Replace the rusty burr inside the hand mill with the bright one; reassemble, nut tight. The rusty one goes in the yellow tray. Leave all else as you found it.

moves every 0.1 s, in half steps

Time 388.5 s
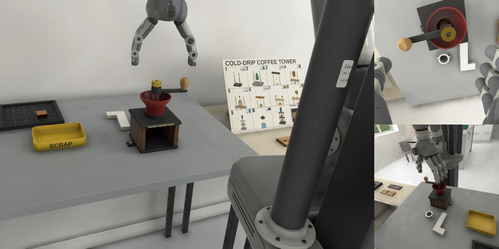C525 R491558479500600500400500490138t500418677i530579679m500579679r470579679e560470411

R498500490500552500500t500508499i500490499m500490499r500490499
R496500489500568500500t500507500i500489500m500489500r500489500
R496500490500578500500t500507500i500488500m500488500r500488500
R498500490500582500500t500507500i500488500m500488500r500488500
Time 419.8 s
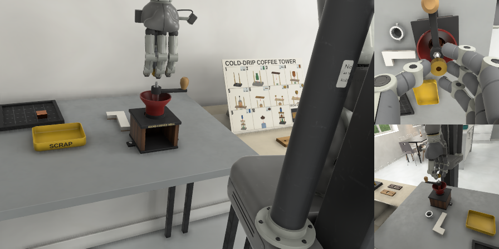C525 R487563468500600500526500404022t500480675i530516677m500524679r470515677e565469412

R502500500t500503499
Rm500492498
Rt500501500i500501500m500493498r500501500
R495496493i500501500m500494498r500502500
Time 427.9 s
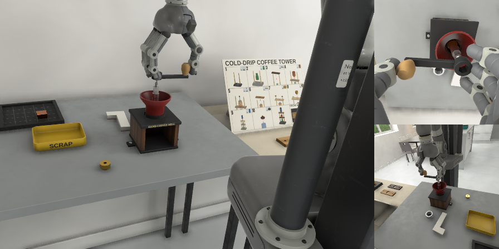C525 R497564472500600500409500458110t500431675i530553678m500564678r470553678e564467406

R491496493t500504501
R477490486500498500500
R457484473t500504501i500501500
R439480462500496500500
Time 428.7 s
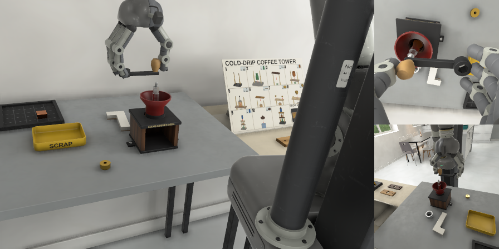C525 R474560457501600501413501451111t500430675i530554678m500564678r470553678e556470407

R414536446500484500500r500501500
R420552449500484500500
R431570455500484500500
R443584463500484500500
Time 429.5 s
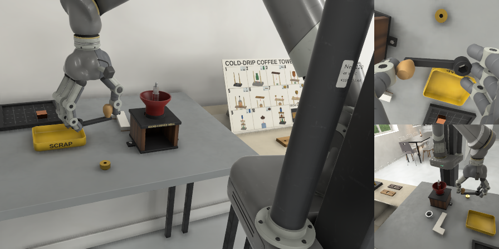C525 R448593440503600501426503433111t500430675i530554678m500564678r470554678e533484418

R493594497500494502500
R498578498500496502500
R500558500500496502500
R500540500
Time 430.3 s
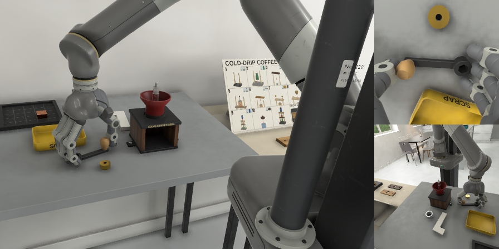C525 R446615440502600502429503430111t500430675i530554678m500564678r470554678e526492423

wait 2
Rt500503500m500494500
R500498500t500501500m500498500
Rt500499500i500501500m500501500r500501500
R500494500t500498500i500503500m500502500r500503500
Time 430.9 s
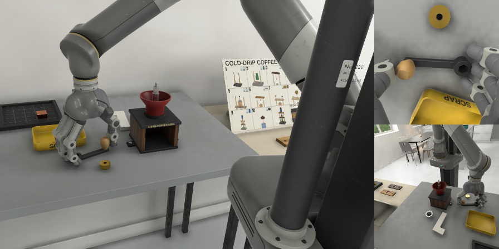C525 R446615440502600502429503430112t500430675i530554678m500565677r470554678e526492423

R500484500t500496500i500504500m500503500r500504500
R500470500t500495500i500505500m500504500r500505500
R500448500t500491500i500516500m500511500r500516500
R502424500i500518500m500510500r500518500
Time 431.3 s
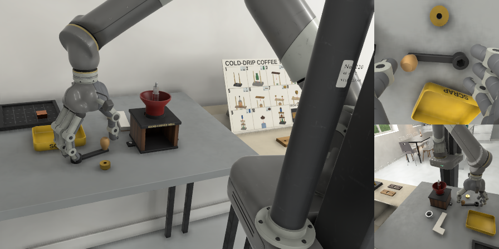C525 R446609440502600502429503430124t500424675i530562678m500571678r470562678e528489421

R507402503t500497500m500505500
R514392508
R521392515498500500500t500502501
R532396523t500501500
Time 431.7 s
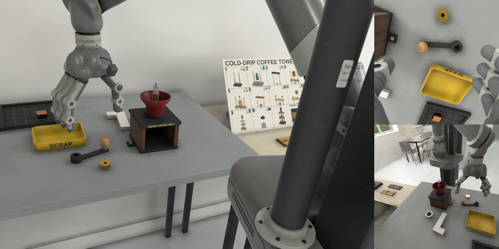C525 R449586441501600501429502429131t500422676i530575678m500576678r470575678e537481416

R544402533498500500500
R555410537
R567424545498500500500
R576438554498500500500
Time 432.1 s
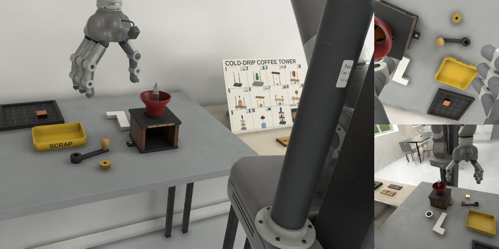C525 R461566450500600501429500429131t500422676i530575678m500576678r470575678e549473412

R585456559498500500500
R590474562498500500500
R587500560498502500500
R581524557
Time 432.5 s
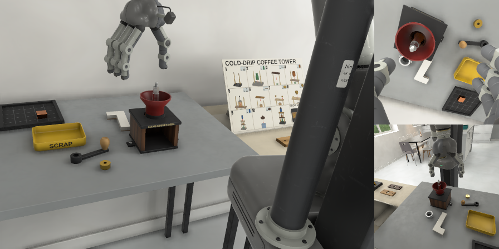C525 R479560462498600499429498429131t500422676i530575678m500576678r470575678e560469409

R553544538
R523554516
R507546505500500500500
R502530500
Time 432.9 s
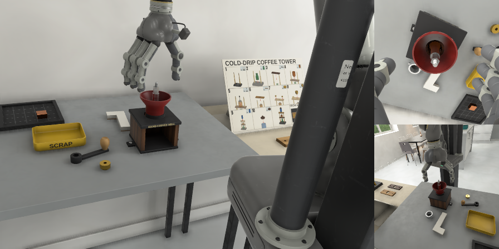C525 R487571468498600499429498430131t500422676i530575678m500576678r470575678e561470411

R500514500
R500504498
hold
hold
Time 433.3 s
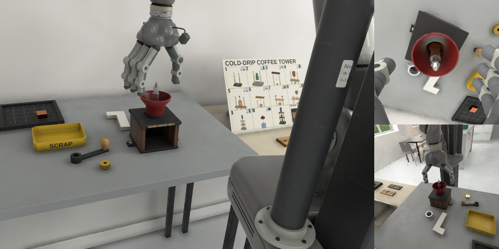C525 R487572468498600499429498430131t500422676i530575678m500576678r470575678e561470411

R500508500t500504500i500496500m500495500r500496500
R500522500t500512500i500488500m500487500r500488500
R500536500i500488500m500487500r500488500
R500542500t500509500i500488500m500487500r500488500
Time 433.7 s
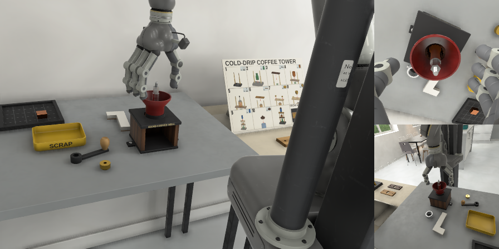C525 R487576468498600499429498430115t500429676i530568678m500567678r470567678e561470413

R500536500t500506500i500488500m500487500r500488500
R500522500t500505500i500488500m500487500r500488500
R502508500t500507500i500488500m500489500r500488500
Rt500509500i500495500m500494500r500495500
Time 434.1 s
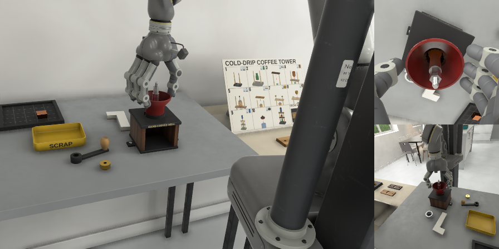C525 R487582468498600499429498430091t500437676i530551678m500551678r470551678e560471415

Rt500510500i500495500m500501500r500495500
R500500500t500505500
Rt500502500m500495500
Rt500506500i500496500m500489500r500496500
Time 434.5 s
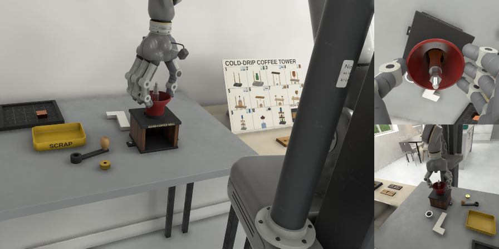C525 R487582468498600499429498430086t500442676i530547678m500552678r470547678e560471414

R500500500t500511500i500494500m500487500r500494500
Rt500512500m500489499
R500494500t500515499i500493499m500485499r500493499
R500486500t500515499i500493499m500484499r500493499
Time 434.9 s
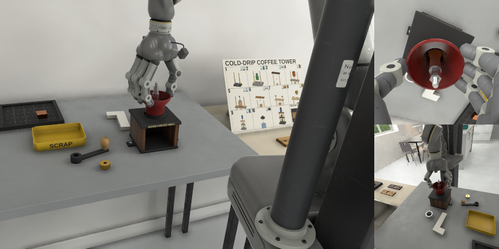C525 R487582468498600499429498430084t500444676i530542678m500551678r470542678e560471414

R500476500t500516499
R502464500
R500438500
R500420500
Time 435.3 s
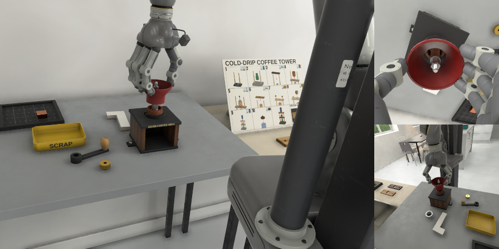C525 R487571468498600499429498430084t500444676i530542678m500550678r470542678e561470411

R500416500
R500428500
R500448500
R500470500
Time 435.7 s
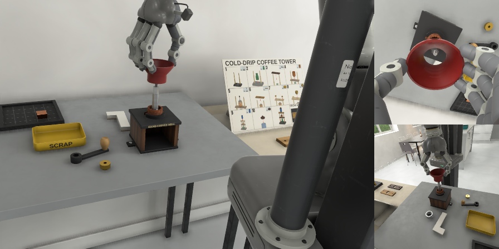C525 R487557467498600499429498430084t500444676i530542678m500550678r470542678e563468407

R500486500
hold
hold
hold
R501488504
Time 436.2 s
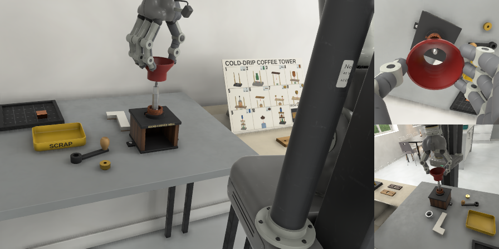C525 R487556468498600499429498430084t500444676i530542678m500550678r470542678e563468407

R506478511
R524488534
R543510560
R552540576
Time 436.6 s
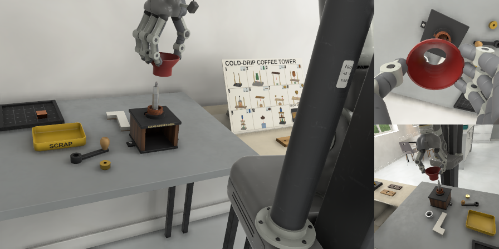C525 R492555475498600499429498430084t500444676i530542678m500550678r470542678e564468409

R550562577
R549576573
R549580571
R546584565
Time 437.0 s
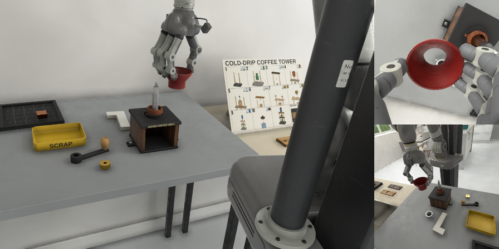C525 R503570491498600498429498430084t500444676i530542678m500550678r470542678e565473420

R541588562
R538592558
R535594553
R529590542
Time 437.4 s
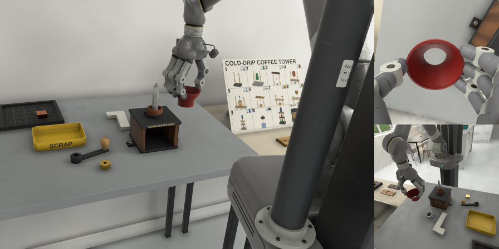C525 R511591504499600498429498430084t500444676i530542678m500550678r470542678e565480433

R521580531
R511560516
R505542505
R502528502
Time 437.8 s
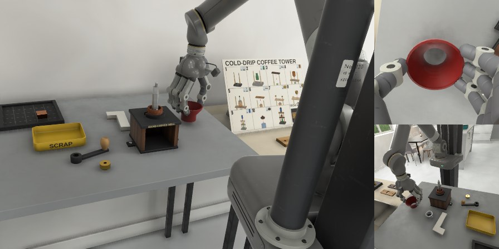C525 R515605509498600498429498430084t500444676i530542678m500550678r470542678e564486440

R500520500
R500510500
hold
hold
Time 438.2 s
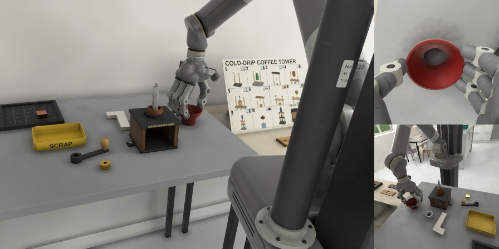C525 R515608509498600499429498430084t500444676i530542678m500550678r470542678e564487441

Rt500512500i500496500m500488499r500496500
R500500500t500504500i500499500m500496500r500499500
Rt500499500i500501500m500501500r500501500
R500496500t500498500i500502500m500502500r500502500
R500484500t500497500i500503500m500503500r500503500
R500468500t500496500i500504500m500504500r500504500e495488485
R497440496500502500500t500490500i500517500m500510500r500517500
